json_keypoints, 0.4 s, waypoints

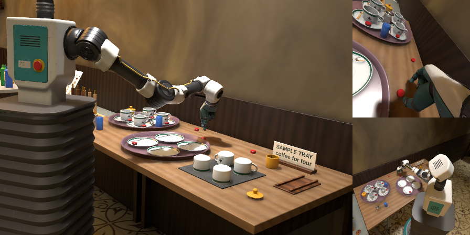R 544 -520 870, -1 1 -100, 93 36 0, 26, tips 15 18 124, 16 75 126, 6 43 74, -10 40 66, -21 39 60. Base. Camera -1281 -871 1320, 94 26 -22, 27 -96 5
{"arm": {"points": [545.2, -520.7, 989.8, 522.7, -527.9, 869.9, 565.7, -511.3, 869.7], "thumb": [15.3, 18.2, 124.4], "index": [15.5, 75.2, 125.5], "middle": [6.3, 43.3, 73.8], "ring": [-10.0, 40.0, 66.2], "little": [-21.4, 39.2, 59.7]}, "base": [0.0, 0.0, 0.000]}

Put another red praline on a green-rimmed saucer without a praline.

{"arm": {"points": [544.4, -519.9, 958.6, 522.3, -528.2, 838.7, 565.4, -511.6, 838.5], "thumb": [15.4, 18.5, 124.5], "index": [15.5, 74.8, 125.5], "middle": [6.3, 43.3, 73.0], "ring": [-10.0, 40.0, 65.8], "little": [-21.1, 39.3, 59.4]}, "base": [0.0, -0.1, 0.000]}
